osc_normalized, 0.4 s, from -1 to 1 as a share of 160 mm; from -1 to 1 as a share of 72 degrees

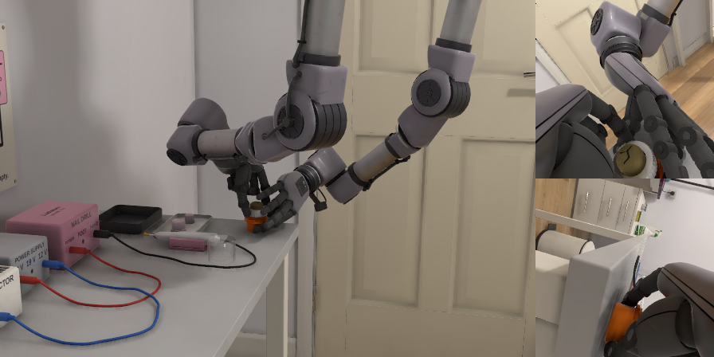R 352 72 17, 55 73 -41, -79 62 4, 68, tips 20 37 125, 24 86 126, 5 153 102, -20 145 97, -43 116 92. L 345 79 48, -20 -5 -98, -25 97 1, 23, tips 13 -19 124, 23 -71 125, 5 -44 67, -11 -40 59, -27 -38 55. Base. Camera -679 1114 455, 67 -70 -23, -72 -69 0

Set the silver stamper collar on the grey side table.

[0.000, 0.000, 0.000, 0.000, 0.000, 0.000, -0.11, 0.000, 0.000, 0.000, 0.000, 0.000, 0.000, 0.000, 0.000, 0.000, 0.000, 0.000, 0.000, 0.000, 0.000, 0.000, 0.001, 0.015, 0.021, -0.003, 0.000, 0.429, 0.83, 0.000, 0.000, 0.000, 0.000, 0.000, 0.000, 0.000, 0.000, -0.021, -0.001, -0.007, -0.013, -0.001, -0.008, -0.017, 0.000, 0.000, 0.000]
